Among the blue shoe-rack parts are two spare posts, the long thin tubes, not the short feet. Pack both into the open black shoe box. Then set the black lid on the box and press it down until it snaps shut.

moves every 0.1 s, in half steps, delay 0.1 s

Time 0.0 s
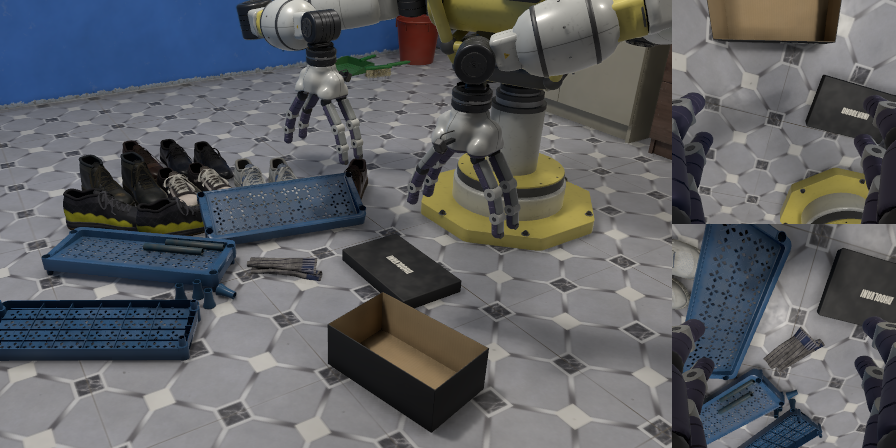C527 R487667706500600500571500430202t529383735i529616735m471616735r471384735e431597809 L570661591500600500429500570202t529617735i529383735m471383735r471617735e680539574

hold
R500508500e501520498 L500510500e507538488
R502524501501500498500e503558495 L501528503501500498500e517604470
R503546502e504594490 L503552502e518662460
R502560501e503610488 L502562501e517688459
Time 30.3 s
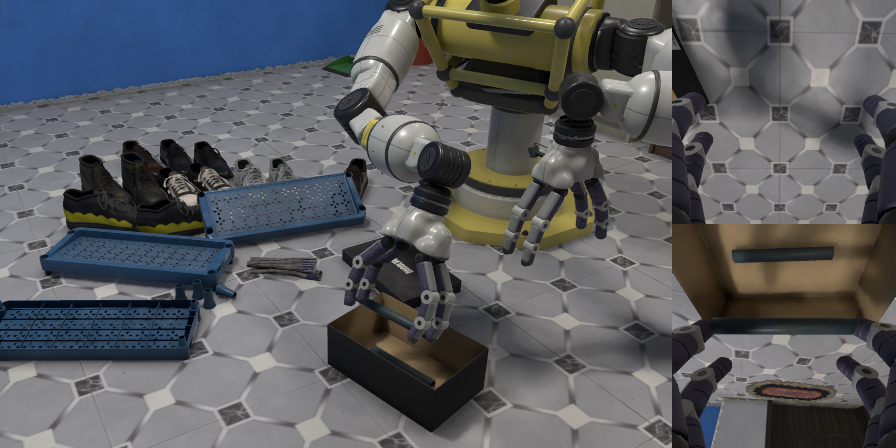C527 R528702544468589468571500430174t529398734i529598734m471589735r471410735e515638682 L625678586500600500586500551202t529617735i529383735m471383735r471617735e741604571

R500510500t500514502i500479503m500486501r500514501
R500520500t500514502m500488501r500512501
R502542501t500513502i500482502m500495500r500505500
R502560501t500509502i500486502m500503500r500496500
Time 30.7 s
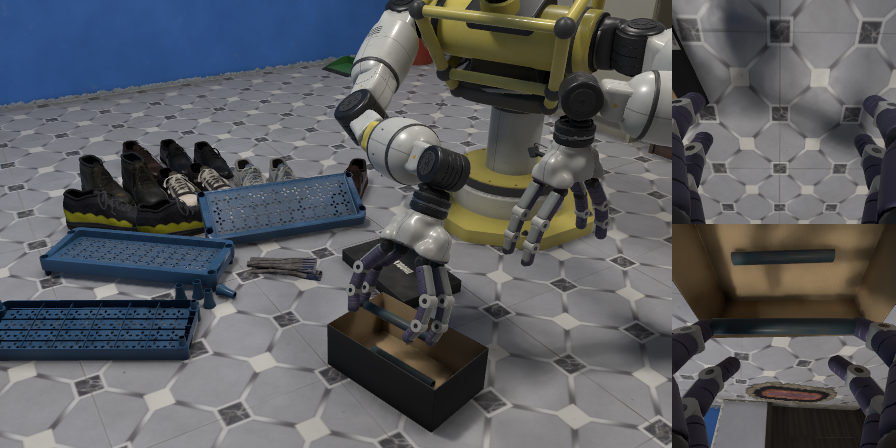C527 R528706544468589468571500430172t529399734i529597734m471576736r471423736e516639682 L625678586500600500586500551202t529617735i529383735m471383735r471617735e741604571

R502582501t500507501i500489501m500507499r500492499
R502592501t500507501i500491501m500509499r500491499e514530509
R502592501t500506501i500493501m500508499r500493499
R502588501498500499500t500505501i500494501m500506499r500495499
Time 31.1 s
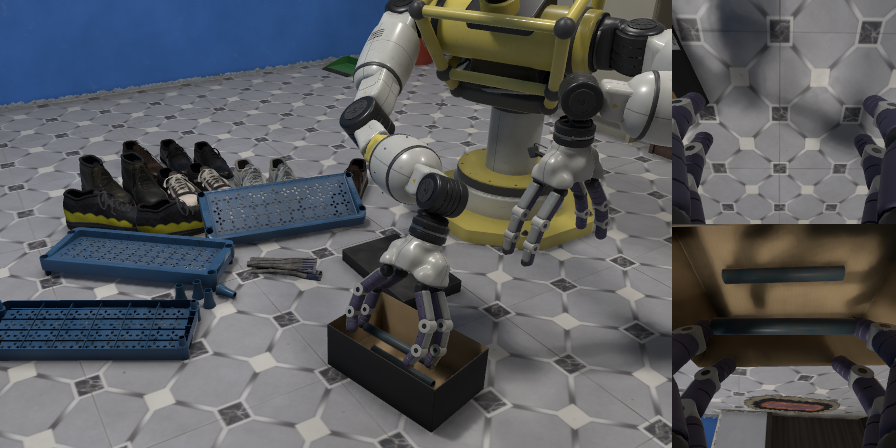C527 R528726544468589468571501429174t529398734i529597734m471586735r471413735e520645683 L625678586501600500586500551202t529617735i529383735m471383735r471617735e741604571

R503572502t500504501m500504500r500496500
R500556500i500494501m500503500r500497500
R500536500i500495501r500497500
R500528500t500505501i500493501m500499500r500501500e500498500
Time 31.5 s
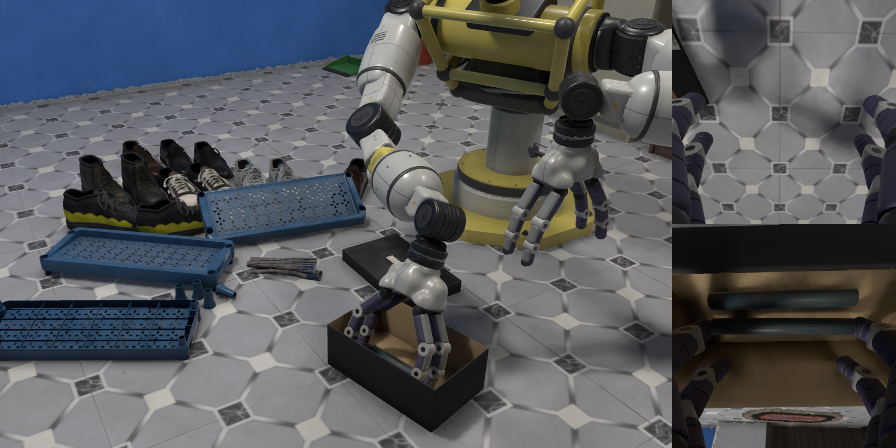C527 R528737545468589468571500429174t529398734i529598734m471589735r471410735e524649684 L625678586500600500586500551202t529617735i529383735m471383735r471617735e741604571

R502520501t500508501i500488502m500495500r500505500e495492497
R500514500i500489502m500494501r500506501e495492497
Rt500502500i500497500m500499500r500501500
Rt500498500i500501500m500505500r500495500
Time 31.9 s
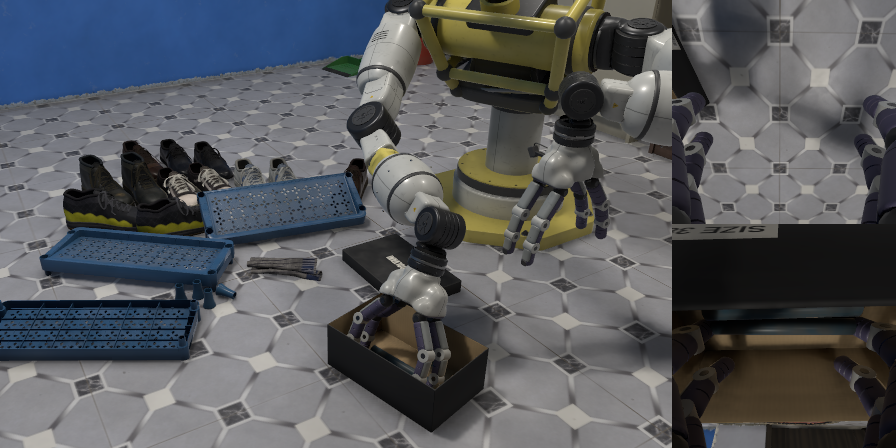C527 R528740544468589467571500429175t529398734i529598734m471585735r471414736e523648684 L625678586500600500586500551202t529617735i529383735m471383735r471617735e741604571

Rt500496500i500504500m500508500r500492500
Rt500495500i500505500m500509500r500491500
Rt500488500i500515500m500520499r500480499
Rt500492501i500512501m500520499r500481499
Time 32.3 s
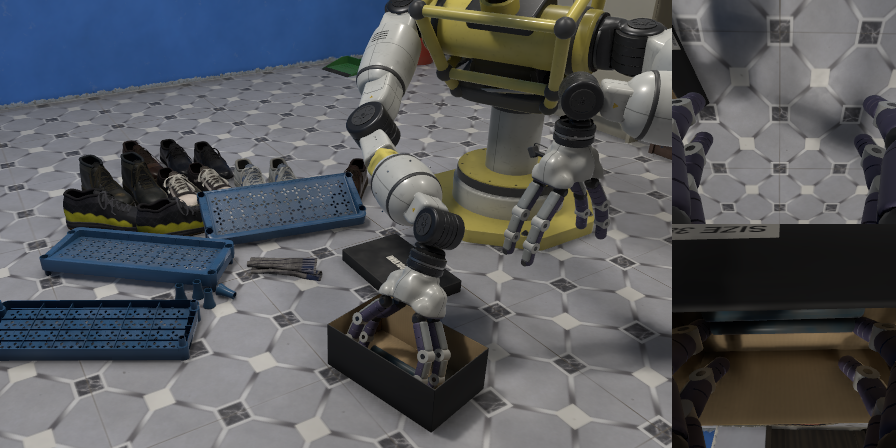C527 R528740544468589468571500429198t529387734i529610734m471603735r471396735e523648684 L625678586500600500586500551202t529617735i529383735m471383735r471617735e741604571

hold
hold
Rt500501500r500498500
Rt500501500i500499500r500499500
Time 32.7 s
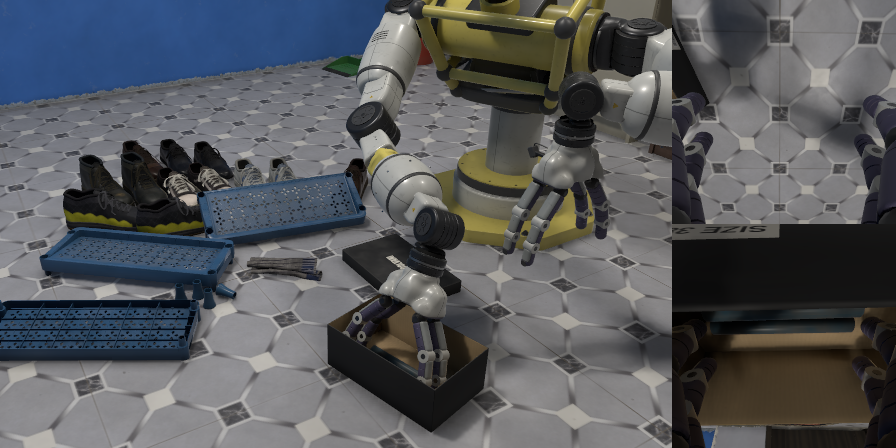C527 R528740544468589468571500429201t529386735i529613734m471613734r471387735e523648684 L625678586500600500586500551202t529617735i529383735m471383735r471617735e741604571

Rt500501500
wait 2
R500490500
R500474500
R500448500
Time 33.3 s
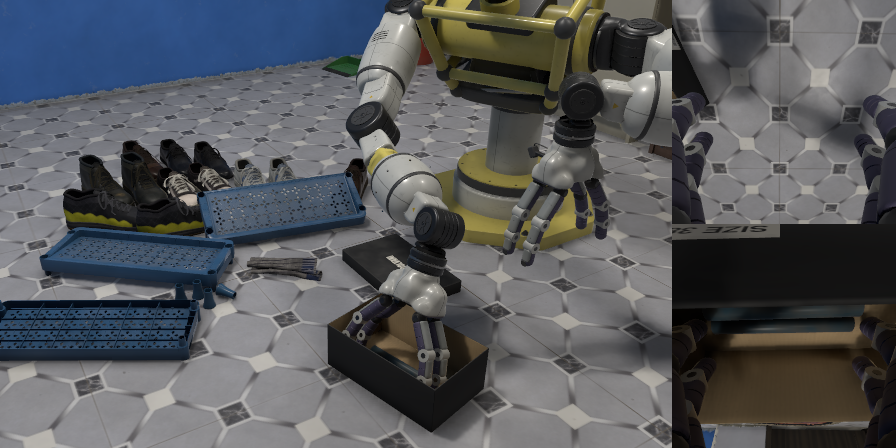C527 R528736545468589467571499429200t529387735i529613734m471612735r471387735e522647684 L625678586500600500586500551202t529617735i529383735m471383735r471617735e741604571

R500426500 L499500502
R500404500 L493504507
R498390499e473454487 L483510515
R488388504e466450490 L465518530
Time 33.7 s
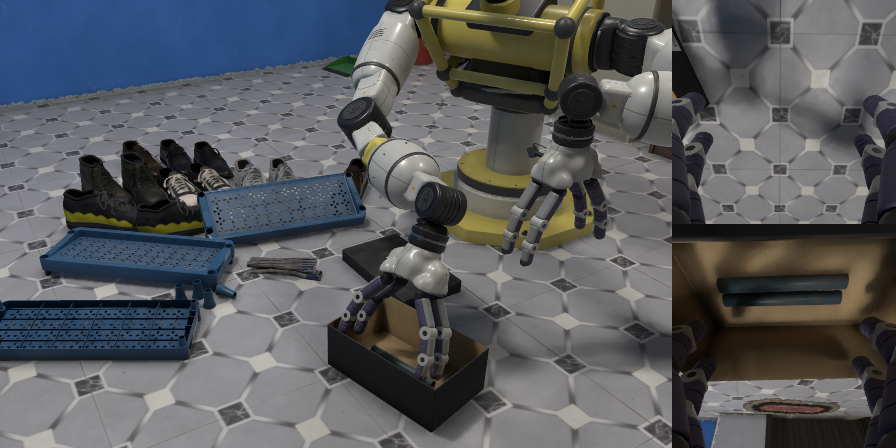C527 R528719545468589467571499430200t529387735i529613734m471612735r471387735e515642684 L624679587500600500586500551202t529617735i529383735m471383735r471617735e740605570

R470396514e454458497 L449528546
R443422530503500499500e433478517 L434536560
R416454544e415496534 L425538566
R399478552503500499500 L420540570
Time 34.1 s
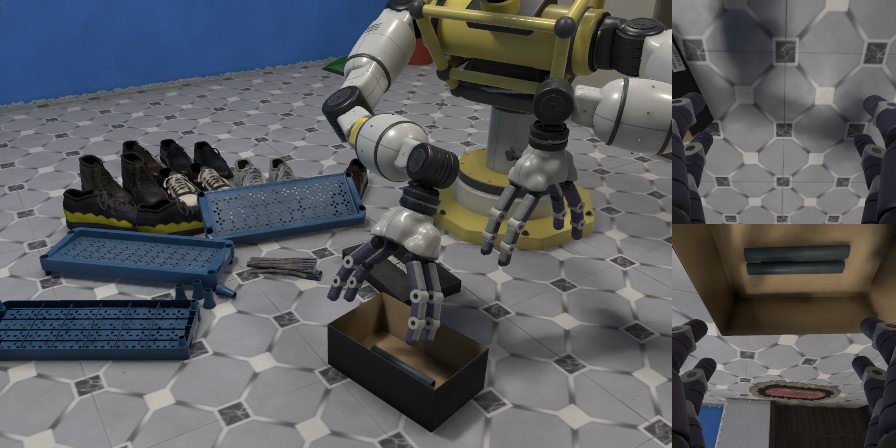C527 R515702552468589467571500430200t529387735i529613734m471613735r471387735e502637687 L609687600501600500586499551202t529617735i529383735m471383735r471617735e723610566

R392482555 L418540573
R395486554 L419540572e397532491
R397488553 L420540570501500503500e398530497
R396490555 L420542570e398534504
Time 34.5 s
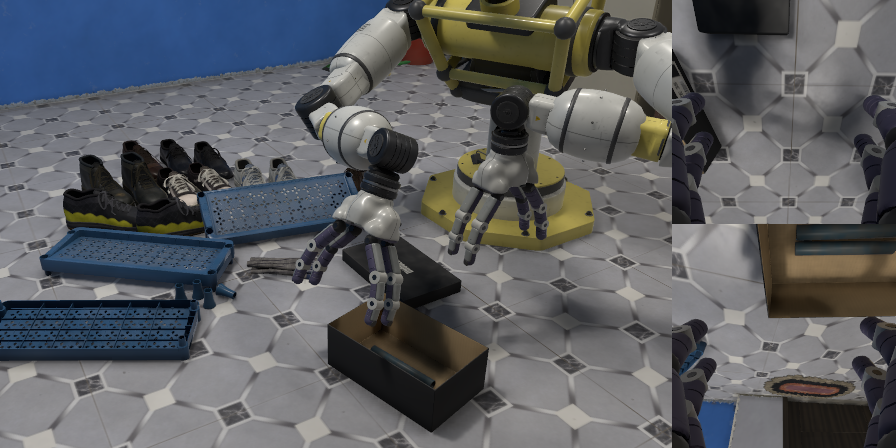C527 R494699563468589467571500430200t529387735i529613734m471613735r471387735e483640699 L592695615502600499585499552202t529617735i529383735m471383735r471617735e700617564

R396490555 L420542570e399538510
R394486556 L419542572e398538516
R397488553 L420540570e402536521
R395488554 L419542572e401536525
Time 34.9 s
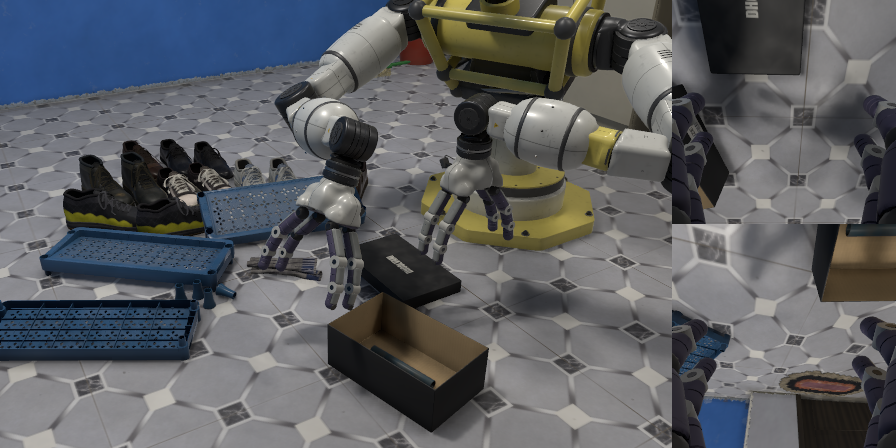C527 R476696573468589467571500430200t529387735i529613734m471612735r471387735e469640712 L578703628502600500586499552202t529617735i529383735m471383735r471617735e677625567

R396488555 L420542570e404534529
R396488555 L422542571
R396484555 L419540572
R397484553e449486562 L419542572
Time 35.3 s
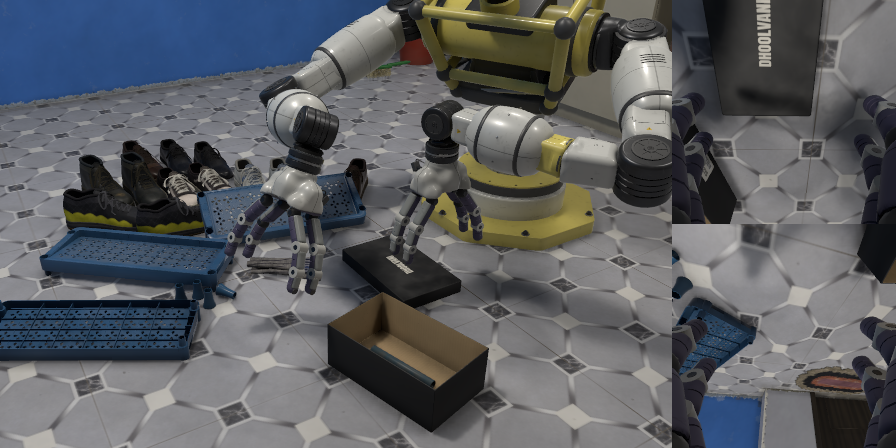C527 R454694584468589468571500430200t529387735i529613734m471612735r471387735e457639725 L561711643502600500586498552202t529617735i529383735m471383735r471617735e655632574

R400488553e453484560 L421542568
R407490550 L429538564
R421490542 L439530551500500504500
R446492530 L457522534e462512526
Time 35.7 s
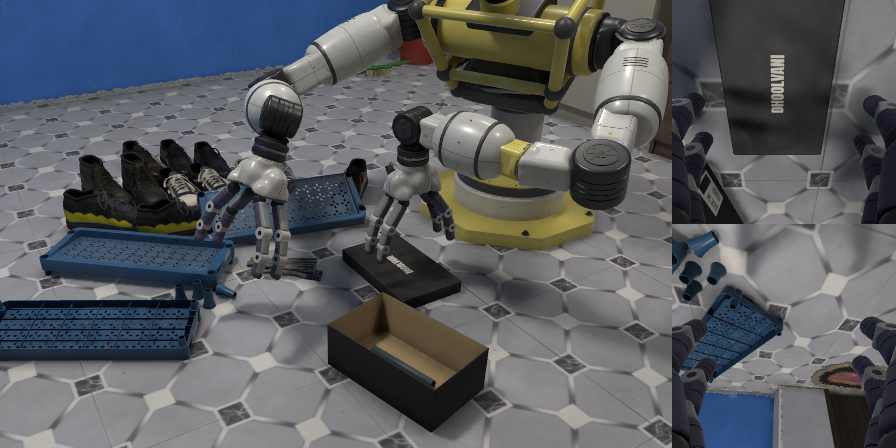C527 R436692594469589468571500430200t529387735i529613734m471612735r471387735e448637736 L546719656502600500586498552202t529617735i529383735m471383735r471617735e638637584

R465496518 L473514523e480506513
R487498506 L487504509
R496500502
hold
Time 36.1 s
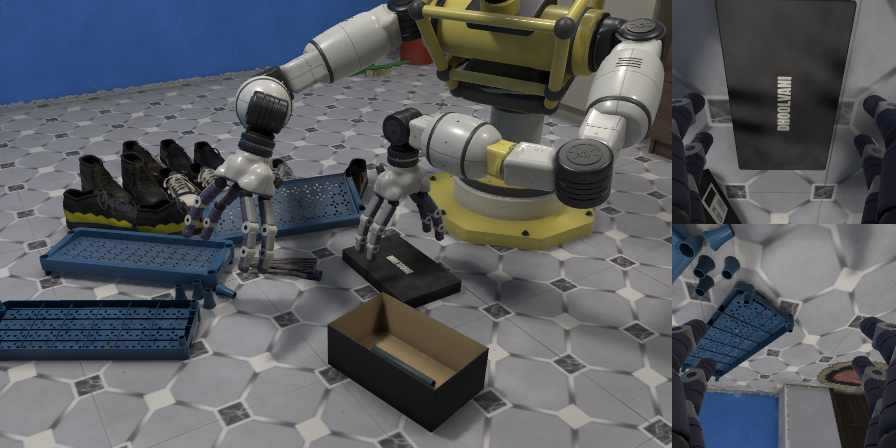C527 R431691596469589468571500430200t529387735i529613734m471612735r471387735e447636739 L543721659501600500586500552202t529617735i529383735m471383735r471617735e634638586

L501500498
L501502498
L501510498
L501518498
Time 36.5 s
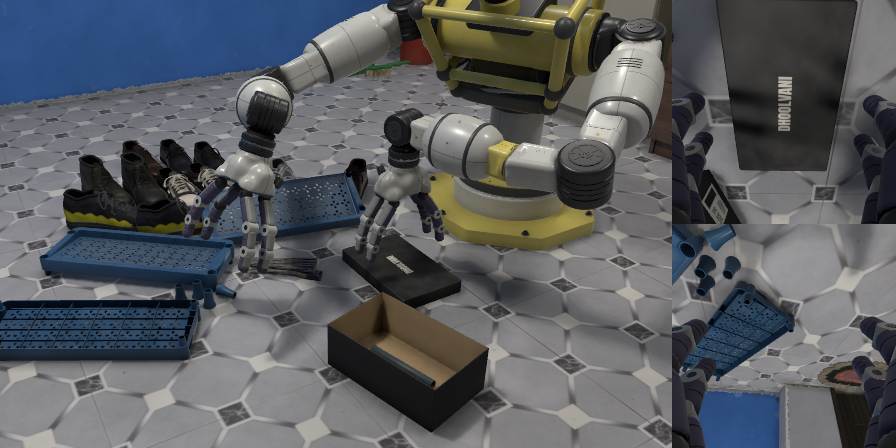C527 R431691596468589468571500430200t529387735i529613734m471612735r471387735e447636739 L543722659500600500586500552202t529617735i529383735m471383735r471617735e635639586

R500500500 L501536498
L502550497502500501500
L502552497
L500542496501502503500
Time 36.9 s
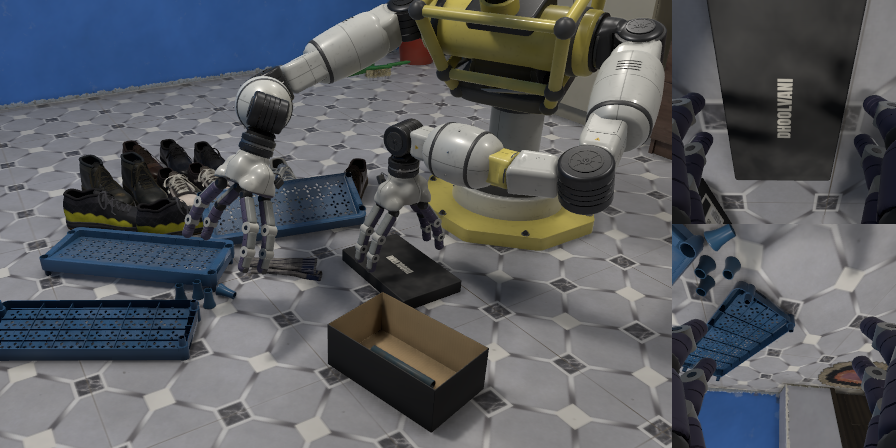C527 R431691596468589468571500430200t529387735i529613734m471612735r471387735e447636739 L543731658501600501586499552202t529617735i529383735m471383735r471617735e637643587

L500536500e508510503
L500534500
L500532500
L500530500
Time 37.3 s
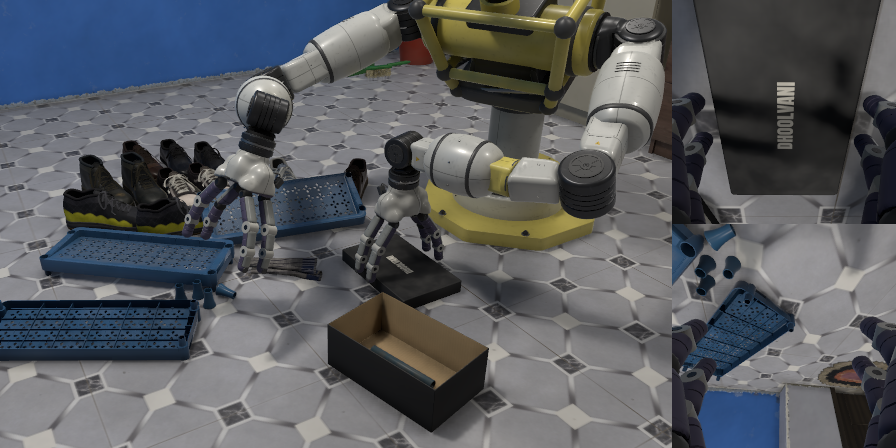C527 R431691596468589468571500430200t529387735i529613734m471612735r471387735e447636739 L543738658500600500586500551202t529617735i529383735m471383735r471617735e638646588

L500526500
L500520500
L500512500
hold
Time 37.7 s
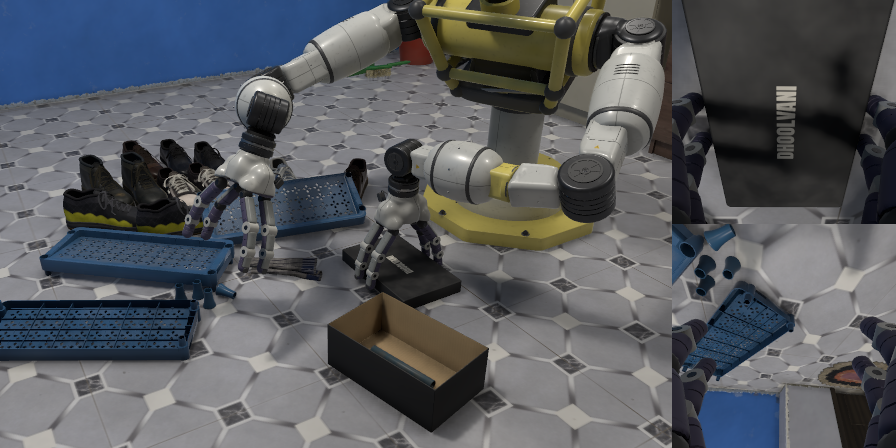C527 R431691596468589468571500430200t529387735i529613734m471612735r471387735e447636739 L543742658500600501586500551202t529617735i529383735m471383735r471617735e639648589

hold
Lt500494500i500506500m500506500r500494500
Lt500488500i500512500m500512500r500488500
Lt500489500i500511500m500511500r500488500
Lt500501501i500502501m500502501r500498501
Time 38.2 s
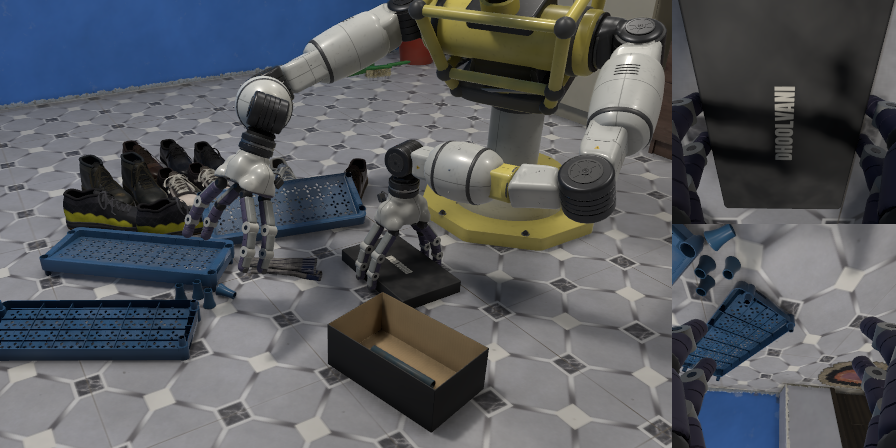C527 R431691596468589468571500430200t529387735i529613734m471612735r471387735e447636739 L543742658499600500586500551195t529610734i529389733m471389733r471610734e639648589

Lt500497503i500510504m500510504r500492504
Lt500491504i500518506m500518506r500484506
Lt500488504i500519506m500519506r500480506
Li500517505m500517505
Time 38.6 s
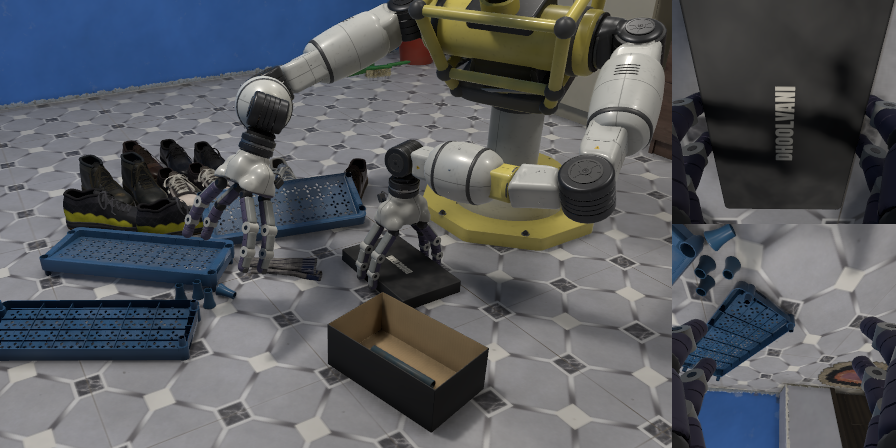C527 R431691596468589468571500430200t529387735i529613734m471612735r471387735e447636739 L543742658499600501586500551192t529610736i529392736m471392736r471609736e639648589

Lt500489503
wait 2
L500492500
L500482500
L498464499
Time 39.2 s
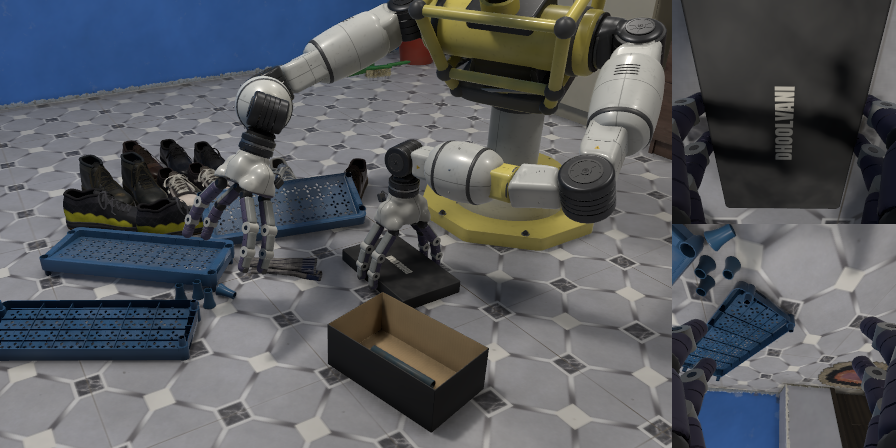C527 R431691596468589468571500430200t529387735i529613734m471612735r471387735e447636739 L543741658499600501586500551191t529609736i529392736m471392736r471608736e639648589

L499448497e493472489
L498428492e492460483
L499412487501498498500e492454483
L499398483e493450481
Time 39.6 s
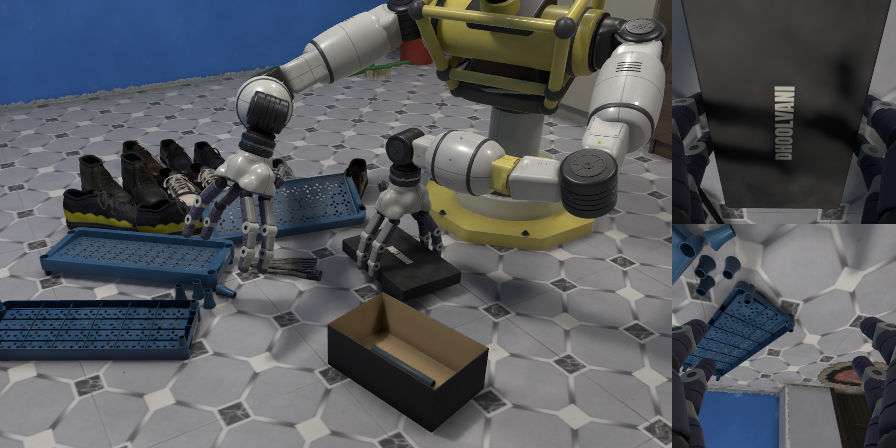C527 R431691596468589468571500430200t529387735i529613734m471612735r471387735e447636739 L543729657499600500586501551191t529609736i529392736m471392736r471608736e638641585

L498394477499498497500e493446481
L497402460499498497500e498446480
L495414440500496496500e508448477
L492438415500494496500e521458475
